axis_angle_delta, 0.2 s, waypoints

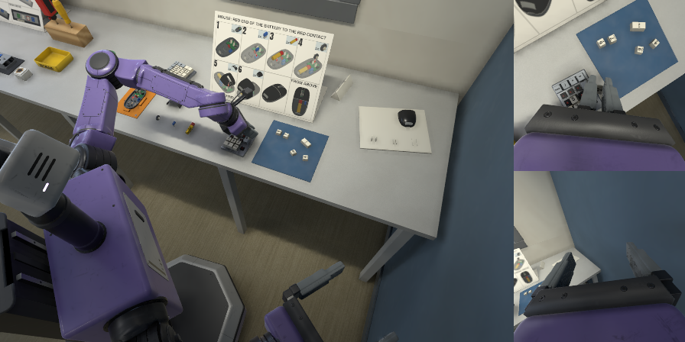R 410 -366 442, 100 3 -7, 3 -100 6, 94. L 526 238 84, 50 -2 -87, -4 -100 0, 15. Camera 281 -379 915, 19 49 -85, 88 -47 -6

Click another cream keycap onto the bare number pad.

right position: 0.0 0.0 0.0; rotation: 0.07 0.30 -0.95 0.2
left position: -0.8 2.4 -0.2; rotation: 0.00 -0.01 -1.00 23.4; gripper: 0.9
